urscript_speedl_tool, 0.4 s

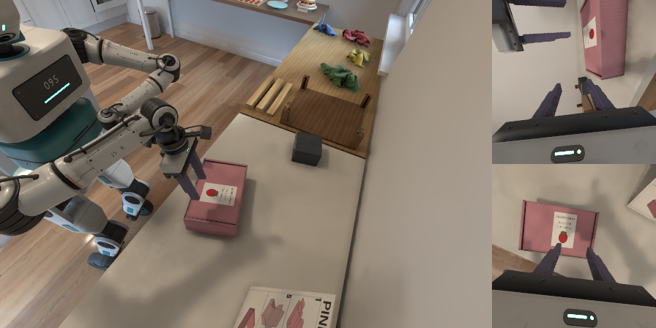R -98 571 382, 24 97 -3, -14 0 -99, 64. L -160 561 558, 98 17 -14, -17 98 2, 64. Base. Camera 740, 6 77 64, 100 -8 0

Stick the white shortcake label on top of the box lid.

speedl(in_tool([-0.023, 0.176, -0.076, 0.00, 0.00, 0.00]), a=5) # right
rq_move(128) # right
speedl(in_tool([0.000, 0.000, 0.000, 0.00, 0.00, 0.00]), a=5) # left
rq_move(127) # left
set_base([0.000, 0.000, 0.000])
